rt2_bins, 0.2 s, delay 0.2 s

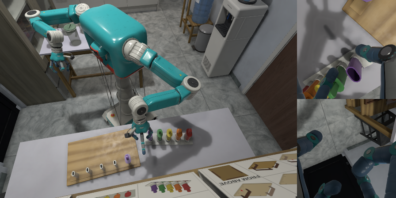R 381 -109 993, 39 18 -90, 92 1 39, 57, tips 0 -50 123, 19 0 91, 0 20 123, -19 0 91. L 259 578 960, 14 24 -96, 84 -55 -2, 38, tips 0 26 123, 95 0 109, 0 -26 123, -96 0 109. Base. Camera 433 825 1732, -38 -43 -82, -75 66 0

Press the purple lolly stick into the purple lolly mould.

0 128 128 128 128 128 128 140 128 128 128 128 128 128 128 128 128 128 128 128 158 122 123 128 127 137 177 128 128 128 128 128 128 128 128 128 128 128 128 128 128 128
